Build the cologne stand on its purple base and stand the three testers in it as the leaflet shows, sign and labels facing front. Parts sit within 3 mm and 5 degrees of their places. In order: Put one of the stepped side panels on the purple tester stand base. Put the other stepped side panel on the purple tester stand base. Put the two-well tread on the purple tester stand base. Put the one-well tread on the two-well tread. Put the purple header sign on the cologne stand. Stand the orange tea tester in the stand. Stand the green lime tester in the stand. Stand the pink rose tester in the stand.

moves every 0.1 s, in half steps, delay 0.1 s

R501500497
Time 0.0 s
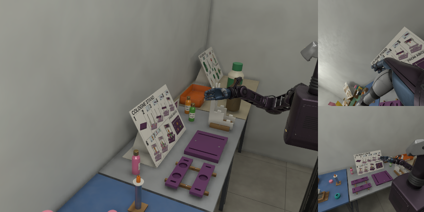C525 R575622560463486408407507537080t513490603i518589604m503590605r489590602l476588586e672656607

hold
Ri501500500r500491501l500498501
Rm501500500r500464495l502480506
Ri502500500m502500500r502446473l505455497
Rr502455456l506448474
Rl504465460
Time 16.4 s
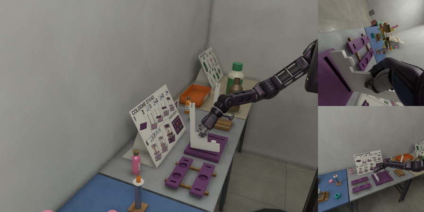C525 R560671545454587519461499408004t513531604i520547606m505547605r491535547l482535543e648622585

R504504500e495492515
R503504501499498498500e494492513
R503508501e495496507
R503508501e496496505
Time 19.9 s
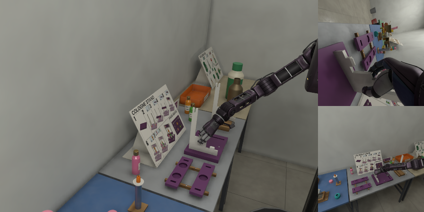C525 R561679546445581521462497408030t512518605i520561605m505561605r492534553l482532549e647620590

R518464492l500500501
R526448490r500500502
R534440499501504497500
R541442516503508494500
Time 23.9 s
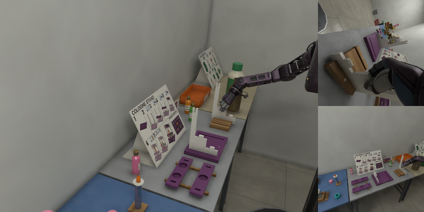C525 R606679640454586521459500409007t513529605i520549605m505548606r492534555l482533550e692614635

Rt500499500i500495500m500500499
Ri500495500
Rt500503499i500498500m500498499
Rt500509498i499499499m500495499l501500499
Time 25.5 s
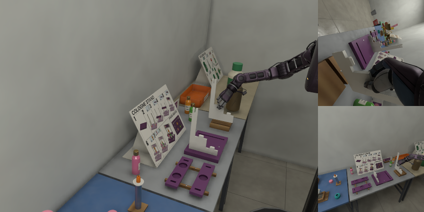C525 R596667620455587520459500409004t513530605i520547606m506546606r492534549l482534544e688612637

R452498396498500497500
R452496396498500497500t500509497m499493497r500501499l500501499
R452494396497500495500
R456498403496498493500
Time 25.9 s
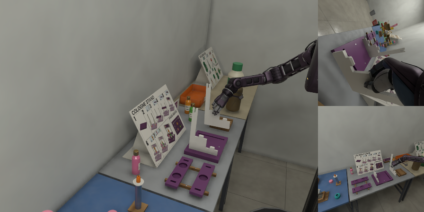C525 R584667596458589519459500409004t513530605i520547605m506546606r492535547l482535543e673617627

R462500418494498490500
R474508443495498491500
R488518470495498496500
R499520491
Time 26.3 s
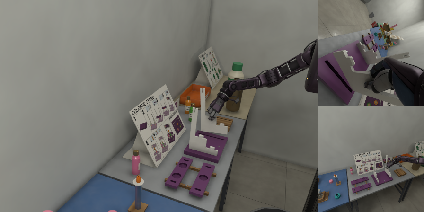C525 R578669584463592515460499408004t513530605i520547605m506545606r492535547l482535543e664619619

R503512498
R502504499
hold
hold
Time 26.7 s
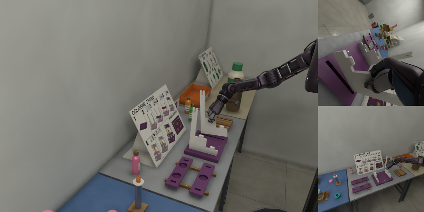C525 R578671584463592514461498408004t513530605i520547605m506545606r492535547l482535543e664620618

hold
R501500497502500499500
R501500497504496500500
R501502497507492500500
R501502497509488499500
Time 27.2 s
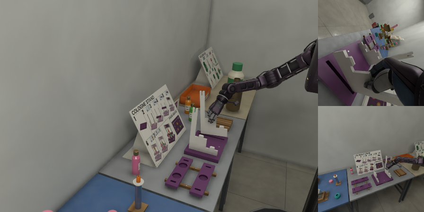C525 R578671584463592515462500407004t513530605i520547605m506545606r492535547l482535543e663619618

R501504497508488498500
R501506497
R501508497
R502506499
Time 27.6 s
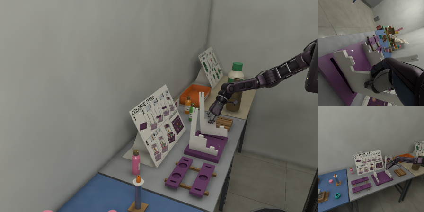C525 R578672584463591517468504405004t513530605i520547605m506545606r492535547l482535543e662619618

R503506501
R502504503
R501504506
R498504504501500502500t499509497m499493496r499501499
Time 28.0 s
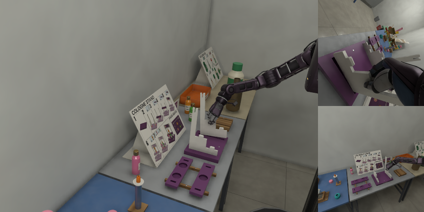C525 R578674585463591516468504405004t513530605i520547605m506545606r492535547l482535543e662619617

R496506500502500503500
R494506497502500503500
R493506495502500503500
R493506495503500505500
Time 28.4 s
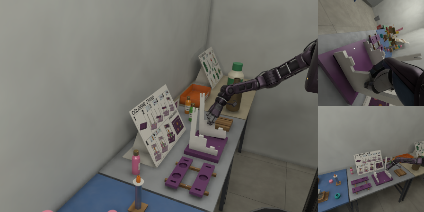C525 R577675586461591517468504405004t513529605i520547605m505545605r491536547l482535543e662619617

R495508496504500507500
R499508498505500509500
R502510496506500510500
R507510496503500510500
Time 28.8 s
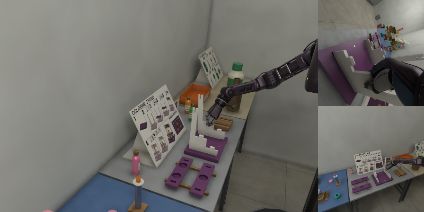C525 R576677586457588519468505405004t513529605i520547605m505545605r491536547l481535543e662620616

R510510494503500510500
R509508495504500507500
R506506494503500505500
R502502496
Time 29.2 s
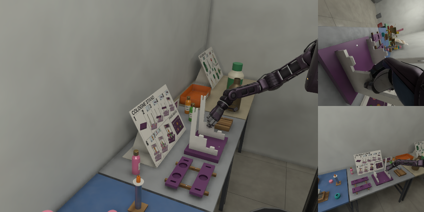C525 R578679585452585522467506406004t513529605i520547605m505545605r491536547l481535543e665623616

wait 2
Rt499506498i500498499m500496498
Rt500501500i500499500m500499500
R499498498t500499500i500502500m500502500
Rt500497500i500504500m500504500
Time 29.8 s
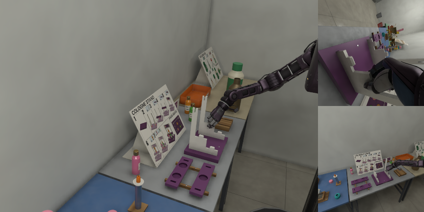C525 R578679585451584522467505406005t513528605i520547605m505545605r491536547l481535543e666623616

Rt500494500i500507500m500509500r500500501l500500501
Rt500487499i500513500m500515500r500499503l500499503
Rt500491500m500512500r501497504
Rt500495500i500507500r500499504l500499503
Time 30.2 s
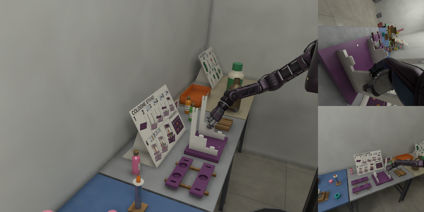C525 R578679585451584522467505406023t513520605i520556605m505556605r491535548l481535544e666623616

hold
Rt500501500r500500502l501498503
R502498496r500500502
R507486496l501499502
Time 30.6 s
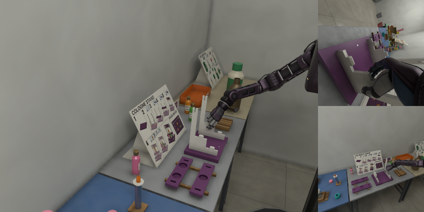C525 R578679585451584522467505406030t513518605i520560605m505561605r492534552l482533547e666623616

R512472493r500500502
R520454491l500500501
R527442487r500500502l500500501
R525440488496508498500l500500501
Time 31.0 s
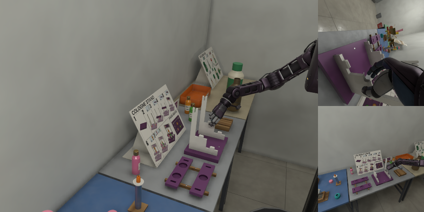C525 R581671583451584522467505406030t513518605i520560605m505561605r492534554l482532549e669622620

R522448490493516495500t500496500i500504500m500504500
R515464494489526493500t500484500i500516500m500516500
R510478497486532492500t500478500i500521500m500521500
R506486499484534493500
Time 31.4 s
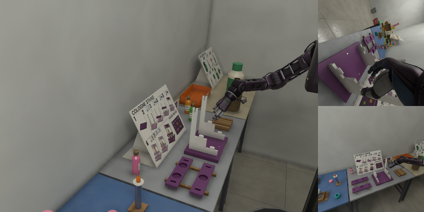C525 R585663582458588523452500412055t513506605i520574606m505574606r492534555l482533550e673623620

R505490501484536493500
R507492500484536496500
R510494501485536497500i500501500
R510494501486534499500
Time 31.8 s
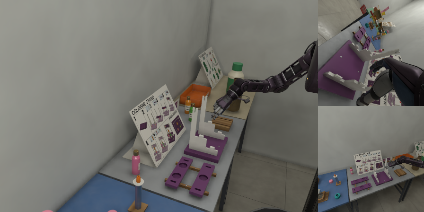C525 R586661583466592522434494425074t513496605i520582605m505582605r492534555l482533550e675626618

R510496501488530500500
R507496500491522501500
R504498500496514500500
hold
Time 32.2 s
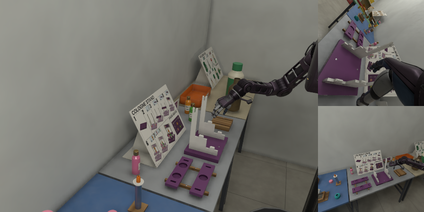C525 R588661584471593520421489439074t513496605i520583606m505582605r492534555l482533550e679630614

R501500497498502501500
hold
R500500500500500500500
hold
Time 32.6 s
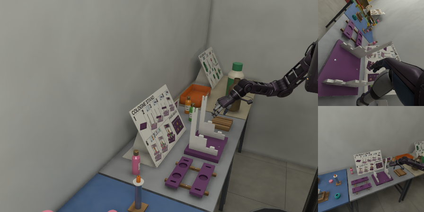C525 R588661584471594520420488441074t513496605i520583606m505582605r492534555l482533550e680630613

B500502503
B502508512
B504516526
B506525541
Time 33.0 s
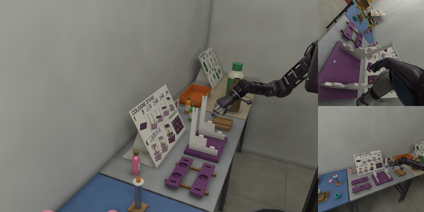C525 R585660577470593519423487438074t513496605i520583606m505582605r492534555l482533550e675630610

R495500491 B507533553
B508539562
B509543569
B509544572
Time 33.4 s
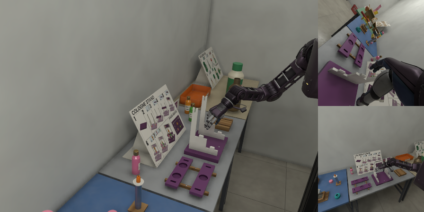C525 R569661541467594513435488425074t513496605i520583606m505582605r492534555l482533550e652630590

B508544573
B508543570
B508538561
B507532552
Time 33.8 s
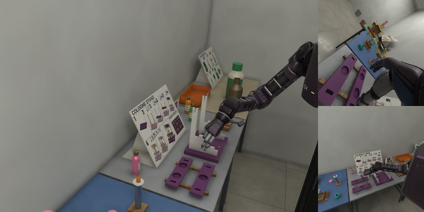C525 R560661503465594507450488414074t513496605i520583606m505582605r492534555l482533550e635630570

B505525541
B504516526
B502507511
hold
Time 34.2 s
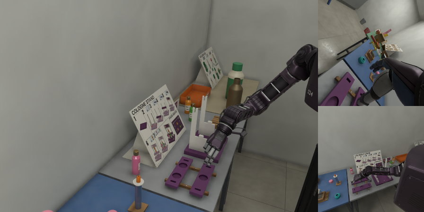C525 R558661480465594504460488409074t513496605i520583606m505582605r492534555l482533550e624630552

hold
hold
hold
hold
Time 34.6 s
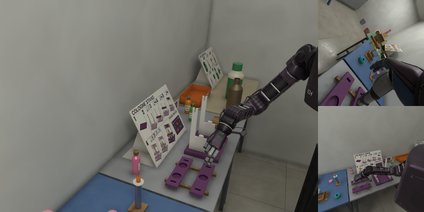C525 R559661481465594503460488409074t513496605i520583606m505582605r492534555l482533550e624630552

R488502507499504498500
R476502518495510496500
R469504522491516492500
R470504520490522490500
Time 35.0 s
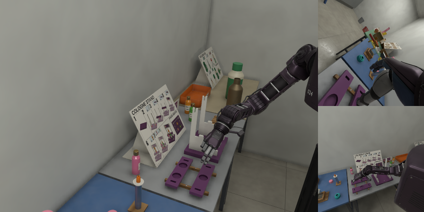C525 R555661484468595502454486413074t513496605i520583606m505582605r492534555l482533550e623630552

R476504514487528489500
R481504511484532488500
R487504510484534488500
R489502509485536490500
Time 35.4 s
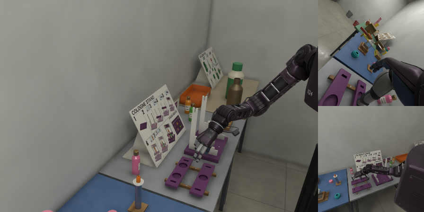C525 R551662486475597499437483424074t513496605i520583606m505582605r492534555l482533550e624631550

R490502506487536489500
R491502505487534489500
R491502505484534488500
R493504504484534488500
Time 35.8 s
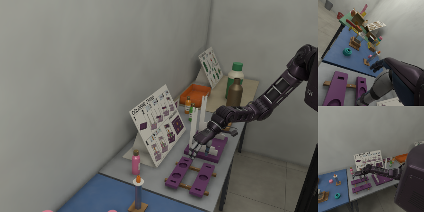C525 R548663488483598492418482446074t513496605i520583606m505582605r492534555l482533550e627634544

R493504504485536490500
R493504504487536489500e509508479
R493504504487534489500e500502488
R490504506485534490500e495498496
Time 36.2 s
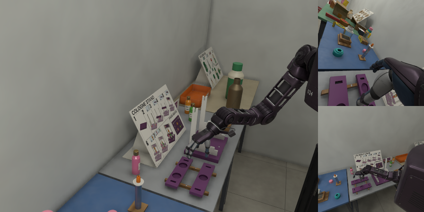C525 R547664489488598486407484468074t513496605i520583606m505582605r492534555l482533550e629636540

R490506506485534490500e497498495
R490508506485536490500e494498497
R491510508485536490500e494498497
R488514511485536490500e493498500
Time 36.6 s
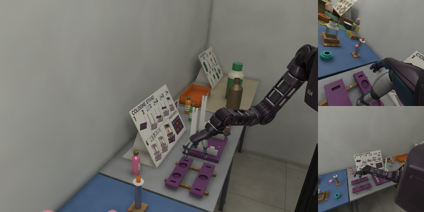C525 R545665490490597478401489493074t513496605i520583606m505582605r492534555l482533550e628636539

R482524517484534493500e492496498
R473536525485536495500e489496501
R466548538488536495500e488494502
R463560549488536495500e487494498
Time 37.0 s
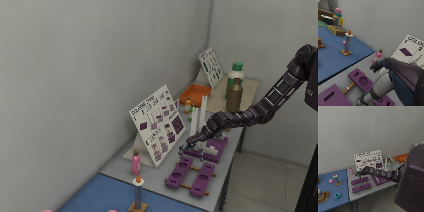C525 R540671494489595470402494519074t513496605i520583606m505582605r492534555l482533550e627635539

R467564551488532495500e485490502
R472560544491526496500e481490499
R483548526495516499500e485494495
R492536507
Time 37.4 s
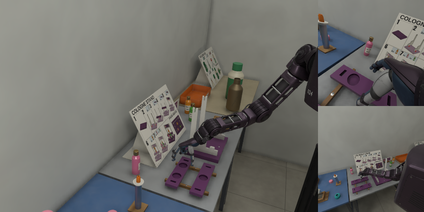C525 R534684504486593466408500539074t513496605i520583606m505582605r492534555l482533550e623633539

R498520497501502502500
R501508497
hold
hold
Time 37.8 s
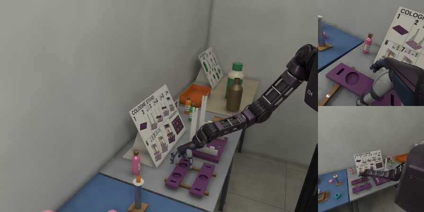C525 R533687505484593466409500541074t513496605i520583606m505582605r492534555l482533550e622633537

R502500499
hold
R501504497t500502500m500499500
R500512500t500507501i500497500m500496500r500500499l500500499
R499524498499500498500t500504500i500496500m500495500r500499500l501500500
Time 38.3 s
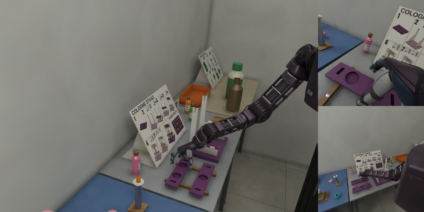C525 R533688505485593466409500541073t513497605i520582606m505582605r492534555l482533550e622633537

R500532496t500503500i500496500m500495500
R498530492t500501499i500496500m500495500r500500501l500500501
R499522494t500502499i500496500m500495500
R500514496t500503500i500496500m500495500
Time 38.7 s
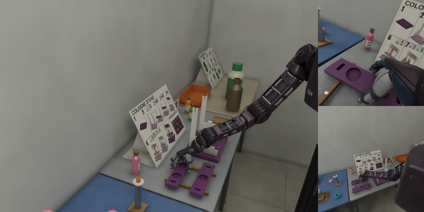C525 R532694504485593465409501540062t513501605i520577606m505576605r492534555l482533550e620632534

Rt500505500i500496500m500495500
R502502499t500505500i500496500m500495500
R502502499i500496500m500501500
Rt499499500i500496500
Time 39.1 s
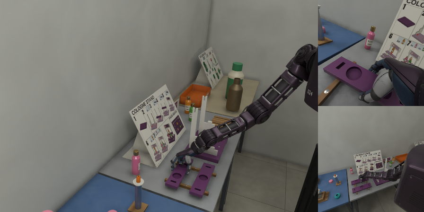C525 R532696504485593466409500540054t513505604i520572606m505571605r492534556l482533550e620632533

Ri500499500
Rt500505500i500499500m500496500
R501500497t500511500i500497500m500494500r500500498l501500498
Rt500513500i499495500m500493499
R501496497i499494500r500500497
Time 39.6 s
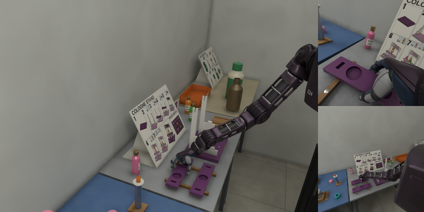C525 R532696504485593466409501541052t513506605i520571606m505571605r492534555l482533549e619632533

R502484499m500494499l501500498
R502468499t501511499r500500498
R504448500r500500498l501500498
R510436501
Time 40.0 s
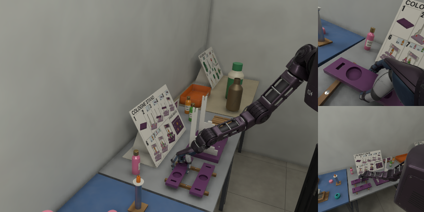C525 R532693504485593466409501541052t512506605i520571606m505571605r492534552l483533547e620632534

R527426510r500500498l500500498
R544426521e539510556
R560422532e548508567
R571422540r500500498l500501498e552506571
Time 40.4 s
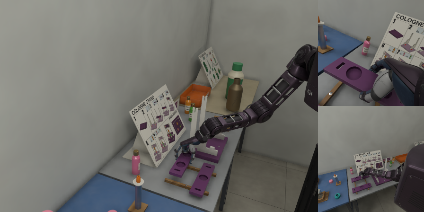C525 R537679506485593466409500541052t513506604i520571606m505571605r492534550l483533545e626634542

R577430550
R577446562502498499500
R578464575
R579480582501496497500r500501499l500501499
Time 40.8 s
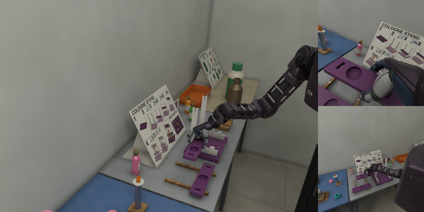C525 R552665516485593466409500540052t513506604i520571606m505571605r492534549l482534544e638635556

R582494582
R582502582
R577514583e586448578
R572524586r499501499l500501500e582442571
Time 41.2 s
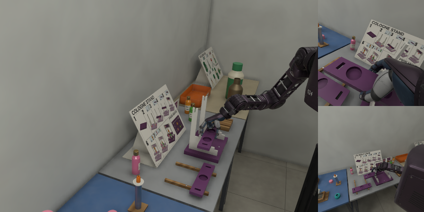C525 R568663533486593466408501539052t513506604i520571606m505571605r492534548l482534543e655629573

R560538588e571446556
R549548585500502500500e558454541
R535552577
R523552565502504499500
